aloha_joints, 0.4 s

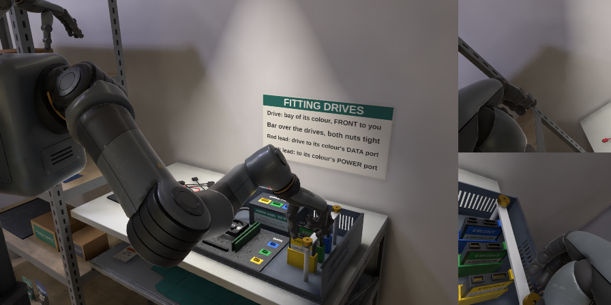R joints -43 49 16 121 16 -66 73, 320 -577 142, 0 0 -100, 48 -87 0, 42, tips 17 17 124, 26 76 124, 6 73 124, -13 40 66. L joints 55 70 -6 136 72 -101 50, 486 190 590, 26 0 -97, -95 20 -25, 96, tips 17 13 122, 29 -106 123, 6 -107 125, -18 -107 121. Torso joints 744. Base. Camera -488 -652 636, 89 30 -34, 30 -95 -3
[0.954, 1.218, -0.104, 2.376, 1.254, -1.754, 0.880, 1.00, 0.017, 0.013, 0.122, 0.029, -0.106, 0.123, 0.006, -0.107, 0.125, -0.018, -0.107, 0.121, -0.754, 0.857, 0.280, 2.120, 0.279, -1.155, 1.281, 0.44, 0.017, 0.017, 0.124, 0.026, 0.076, 0.124, 0.006, 0.073, 0.124, -0.013, 0.040, 0.066, 0.744, 0.000, 0.000, 0.000]

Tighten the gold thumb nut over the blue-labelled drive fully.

[0.960, 1.216, -0.114, 2.373, 1.249, -1.752, 0.882, 1.00, 0.017, 0.013, 0.122, 0.029, -0.106, 0.123, 0.006, -0.107, 0.125, -0.018, -0.107, 0.121, -0.697, 0.978, 0.292, 2.017, 0.457, -0.996, 1.051, 0.42, 0.017, 0.018, 0.124, 0.026, 0.075, 0.124, 0.006, 0.075, 0.124, -0.013, 0.040, 0.066, 0.744, 0.000, 0.000, -0.003]
